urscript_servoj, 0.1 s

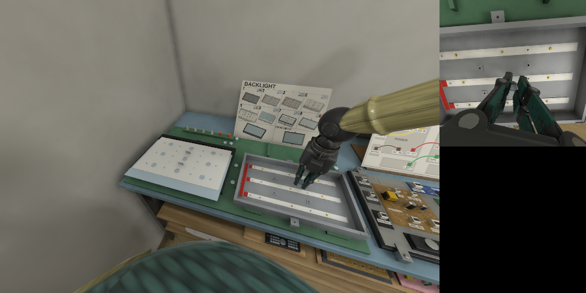R joints 152 17 34 128 -43 -44 67, 536 -60 86, 0 1 -100, -13 -99 -1, 13. Torso joints 486. Base. Head 30 42. Camera 123 41 521, 64 37 -67, 50 -87 0
servoj([2.6467, 0.3033, 0.5966, 2.2388, -0.7518, -0.7669, 1.1621])
rq_move(224)
set_torso([0.486])
set_base([0.000, 0.000, 0.0000])
set_head([0.5210, 0.7331])

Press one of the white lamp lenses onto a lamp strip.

servoj([2.6960, 0.3836, 0.5398, 2.3205, -0.8185, -0.7691, 1.1213])
rq_move(238)
